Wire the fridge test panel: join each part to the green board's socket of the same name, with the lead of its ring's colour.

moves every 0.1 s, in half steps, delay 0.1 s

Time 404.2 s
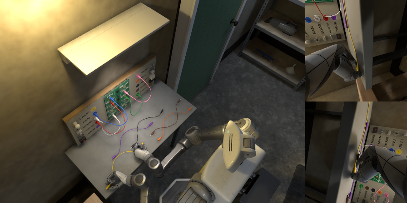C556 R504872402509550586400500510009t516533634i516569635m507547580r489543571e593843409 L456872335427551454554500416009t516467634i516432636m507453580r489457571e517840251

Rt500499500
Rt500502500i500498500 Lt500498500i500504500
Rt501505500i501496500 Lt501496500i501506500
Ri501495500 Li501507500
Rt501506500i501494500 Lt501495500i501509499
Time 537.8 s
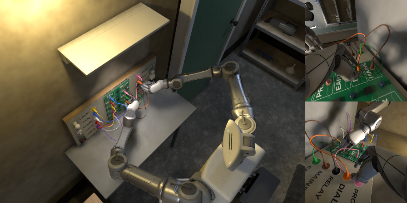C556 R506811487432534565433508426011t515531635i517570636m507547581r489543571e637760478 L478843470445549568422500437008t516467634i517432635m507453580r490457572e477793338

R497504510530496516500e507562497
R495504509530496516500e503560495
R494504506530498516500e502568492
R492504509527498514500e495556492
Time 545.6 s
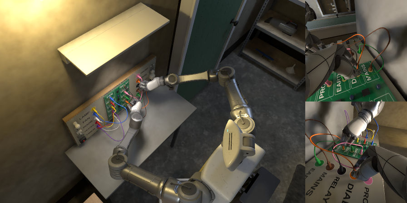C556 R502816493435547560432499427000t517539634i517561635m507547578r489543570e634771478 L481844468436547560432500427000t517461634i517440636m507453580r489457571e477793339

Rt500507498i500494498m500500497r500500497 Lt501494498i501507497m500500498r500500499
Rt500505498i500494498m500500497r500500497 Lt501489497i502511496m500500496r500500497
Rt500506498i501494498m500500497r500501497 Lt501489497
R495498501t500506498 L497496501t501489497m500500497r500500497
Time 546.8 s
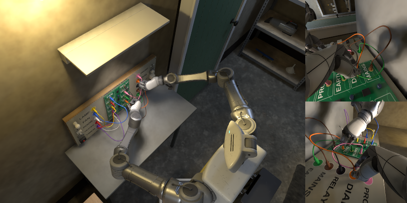C556 R500816493435547559432499426000t517538634i518559635m507547573r489545565e632773477 L480844469436548560431500427000t517459634i518443636m507453570r489456562e478794340

L477500512t501486496m500499498r500498499
Lt501486495
Lt501486495
Lt501486495
R486502512t501508499m500500501 L478500510t501486496
R495500504t500505499i500498499m500500502r500500502 L489498503t501491497i502507497m500500502r500501502
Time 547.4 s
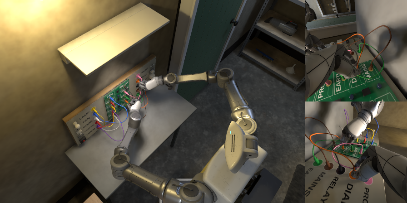C556 R500816493435547559432499426000t516538634i518559635m507547573r489545565e631773477 L480844469436548560431500428000t517460634i518443636m507452568r489454561e478794340

R506500494t500499500i499505500m500500505r500499505 L504496493502498501500t500500499i500497499m500500505r500501506
R516498481499500502500t499495500i498509500m500500506r500499506 L516494481503498499500t499507500i499490500m500503509r500504508
R529496471494500506500t499494501i499509501m500500505r500499505 L529492471508500495500t499508500i498489500m500501509r500503508
R541490462491500511500t499496500i499506501 L538486460512500491500i498491500r500501505
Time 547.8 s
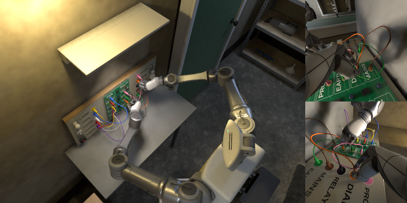C556 R501817493435547559432499427002t516536634i517563635m507547577r489544569e634772478 L481844468436548560432500427000t517461634i518440635m507452573r489456566e477794338

R547486460486500515500 L540486456515500486500i499496500m500500502
R546486462482500519500 L537488457520500482500i500499500m500500502e511568446
R545490464478500522500 L534490459524500479500
R544492466475500522500 L529490459525500478500
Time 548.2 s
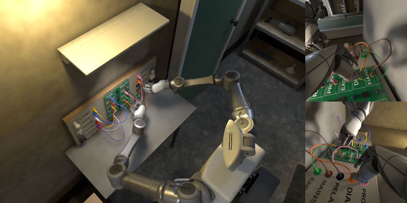C556 R510814485430546555433484428009t516533634i516568635m507547580r489543572e646781476 L489842460441547565433515428009t516468634i516432635m507453579r489457571e477804328

R547490465477500523500 L531490456525500478500t500499500
R552488464479500523500 L534486451524500479500
R557486459482500519500t500498500i500502500 L537480445521500485500t500502500i500497500
R561484457486500515500t500497500i500503500 L542472441516500489500t499503500
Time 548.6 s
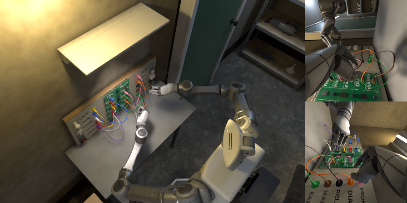C556 R520812477423544547437461432009t516533634i516568635m507547580r489543572e660801468 L497839451448544573437538432009t516467634i517432635m507453580r489457571e485823314

R563484456492500509500 L544466438512498491500
R568484457495502504500 L544460433e490496454
R568480457 L544454431503500499500e472472460
R566476460499500502500 L541446431e467464466
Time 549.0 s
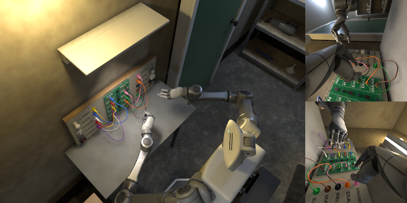C556 R534809468420542544440452436013t515530634i517571635m507547580r489543572e674806461 L506832438450541576441548436013t515470634i517429635m507453580r489457571e487828302

R563474468 L532440435i499500500e465460472
R556472480 L518430443e462450477
R545470492 L507426453e462444482
R524482498 L503452472
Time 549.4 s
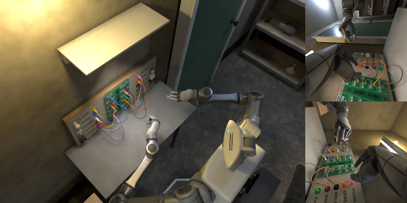C556 R548804461420541544440451437013t515530634i517571635m507547580r489543572e688802456 L513819425451541577440548436013t515470634i516429635m507453580r489457571e479819295

R507494500
hold
R499498497
L500498496
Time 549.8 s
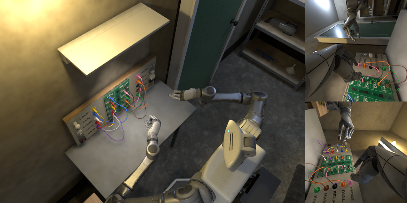C556 R551801462420541544440451436013t515530634i517571635m507547580r489543572e691800455 L513813421451541577440548436013t515470634i516429635m507453580r489457571e476814294

hold
hold
hold
hold
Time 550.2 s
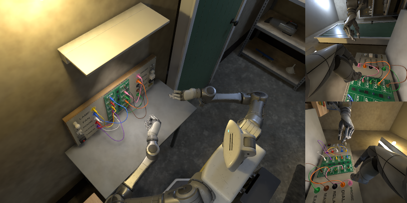C556 R551801461420541544440451436013t515530634i517571635m507547580r489543572e691800455 L513813421451541577440548436013t515470634i516429635m507453580r489457571e476814294

hold
hold
hold
hold
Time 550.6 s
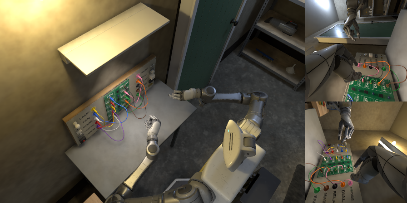C556 R551801462420541544440451436013t515530634i517571635m507547580r489543572e691800455 L513813421451541577440548436013t515470634i516429635m507453580r489457571e476814294

hold
hold
hold
hold
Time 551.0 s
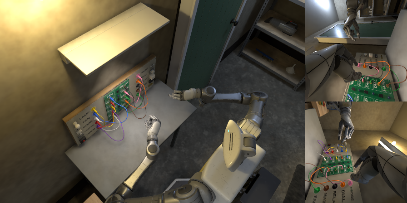C556 R551801461420541544440451436013t515530634i517571635m507547580r489543572e691800455 L513813421451541577440548436013t515470634i516429635m507453580r489457571e476814294

done
